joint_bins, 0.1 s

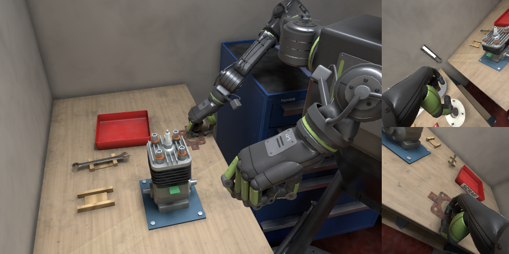R joints 92 140 -139 129 19 -26 53, 148 -475 -4, 0 0 -100, 92 -40 0, 4, tips 18 32 107, 19 59 108, 6 44 67, -10 40 59, -21 40 54. L joints 106 36 -85 114 82 -70 44, 444 35 311, 0 1 -100, -79 61 0, 18, tips 17 -23 106, 17 -70 108, 6 -44 74, -10 -40 66, -21 -39 60. Torso joints 429. Base. Camera 748 266 706, -49 -65 -57, -80 60 0

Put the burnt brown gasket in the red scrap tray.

124 126 130 129 124 129 134 0 128 128 128 128 128 128 128 128 128 128 128 128 128 128 128 128 128 128 128 127 128 128 49 128 128 128 128 128 128 128 128 128 128 128 128 128 128 128 129 128 128 128
